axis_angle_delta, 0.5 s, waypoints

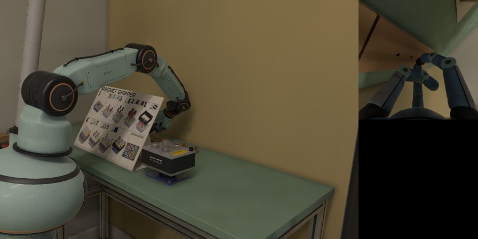R 465 467 45, -33 63 -71, -34 62 71, 21, tips 0 28 100, 14 6 145, -12 5 144. Base. Camera -120 -1060 472, 42 88 -22, 90 -43 5

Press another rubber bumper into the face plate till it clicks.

position: 0.0 0.0 1.2; gripper: 0.6; index: -0.6 -0.1 -0.2; middle: 0.6 -0.2 -0.3
base: 0.0 0.0 0.0
